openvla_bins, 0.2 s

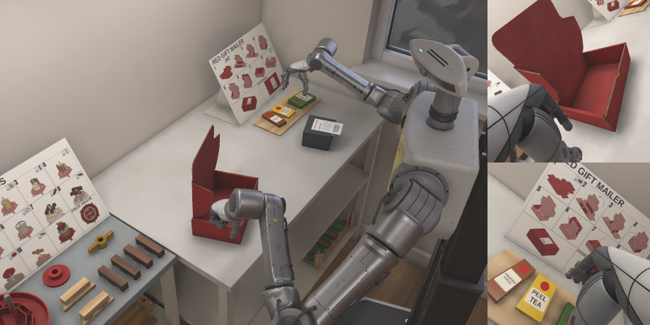R 213 -304 2131, -1 77 63, -82 -37 44, 80, tips 11 6 135, 24 102 138, 6 102 135, -11 105 131. L -46 200 1519, -1 77 64, 57 53 -62, 16, tips 15 -28 134, 16 -73 135, 7 -47 80, -11 -43 72. Base. Camera 1257, 1 -77 -64

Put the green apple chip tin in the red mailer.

145 106 157 129 140 139 220 128 128 128 128 128 128 128 128 128 128 128 128 128 128 128 128 128 128 40 128 128 128 128 128 128 128 128 128 128 128 128 128 128 128
